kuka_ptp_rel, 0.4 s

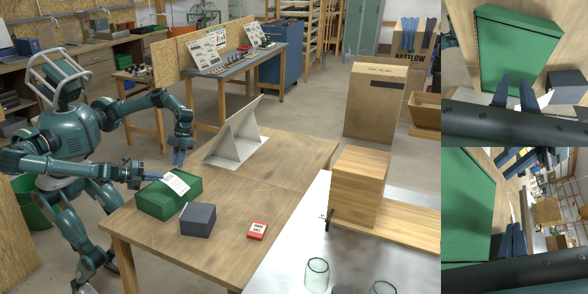R joints 115 36 -128 103 -23 -12 51, 596 -39 970, 66 69 -29, 30 11 95, 0. L joints 110 21 -108 58 -51 80 -62, 584 91 962, -2 -35 -93, 100 -9 1, 20. Torso joints 278. Base. Camera 1421 -896 1696, -47 75 -46, 86 51 -4

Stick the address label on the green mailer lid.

R: PTP_REL {A1 -3.87, A2 -5.32, A3 1.45, A4 17.87, A5 12.47, A6 -33.44, A7 -10.20}
L: PTP_REL {A1 -0.08, A2 0.00, A3 -0.03, A4 0.11, A5 -0.03, A6 -0.16, A7 0.05}
SET_torso({t1 1.2})
